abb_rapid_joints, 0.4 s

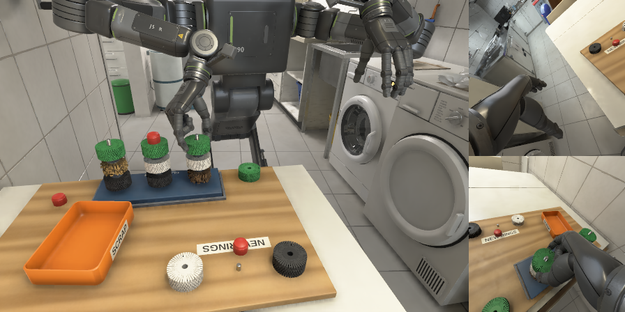R joints 107 50 -114 129 48 -89 145, 464 -221 142, 28 20 -94, 57 -82 0, 33, tips 15 14 124, 15 79 125, 6 44 68, -10 40 61, -21 40 55. L joints 82 47 -57 119 59 -99 60, 481 184 259, 0 0 -100, -100 0 0, 96, tips 15 12 123, 21 -106 124, 4 -106 125, -13 -107 122, -28 -104 102. Torso joints 249. Base. Camera 1025 -252 421, -85 18 -49, 20 98 1
T_ROB_R: MoveAbsJ [106.9,49.8,-114.1,128.7,48.3,-89.1,145.5], vmax, fine, tool0;
T_ROB_R: g_MoveTo 32.6;
T_ROB_R: Set_thumb [15.0,13.7,124.3];
T_ROB_R: Set_index [14.5,78.8,125.3];
T_ROB_R: Set_middle [5.9,43.7,68.3];
T_ROB_R: Set_ring [-9.9,40.4,60.5];
T_ROB_R: Set_little [-20.8,39.5,54.9];
T_ROB_L: MoveAbsJ [82.3,46.9,-57.2,119.0,59.1,-98.8,60.1], vmax, fine, tool0;
T_ROB_L: g_MoveTo 96.0;
T_ROB_L: Set_thumb [15.1,12.0,123.1];
T_ROB_L: Set_index [21.1,-105.7,124.2];
T_ROB_L: Set_middle [4.0,-106.2,125.3];
T_ROB_L: Set_ring [-12.5,-106.9,121.5];
T_ROB_L: Set_little [-28.1,-104.4,102.2];
Set_torso [249.4];
Set_base [0.0,0.0,0.0];

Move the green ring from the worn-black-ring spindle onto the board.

T_ROB_R: MoveAbsJ [109.4,50.5,-111.8,129.3,51.9,-90.7,143.4], vmax, fine, tool0;
T_ROB_R: g_MoveTo 17.6;
T_ROB_R: Set_thumb [15.7,29.7,122.3];
T_ROB_R: Set_index [16.0,64.0,123.4];
T_ROB_R: Set_middle [6.1,43.8,63.4];
T_ROB_R: Set_ring [-9.9,41.3,57.5];
T_ROB_R: Set_little [-21.2,40.6,51.6];
